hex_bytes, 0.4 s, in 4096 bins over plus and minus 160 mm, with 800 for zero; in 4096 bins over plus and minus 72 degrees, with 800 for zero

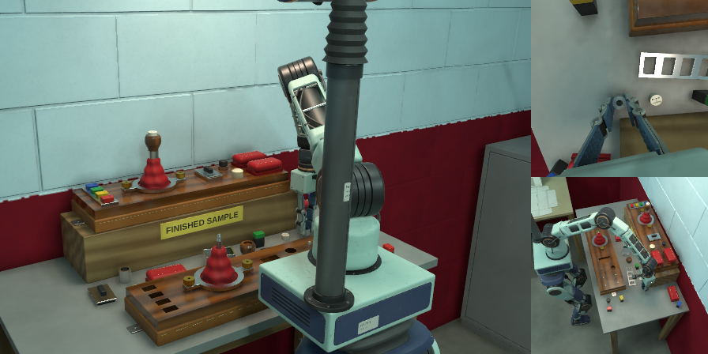R 142 725 1699, 0 100 0, -70 0 -71, 25. Base. Camera 751, 1 32 95, 100 -3 0

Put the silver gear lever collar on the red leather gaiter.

80D85A5F88028007D4E38800800800
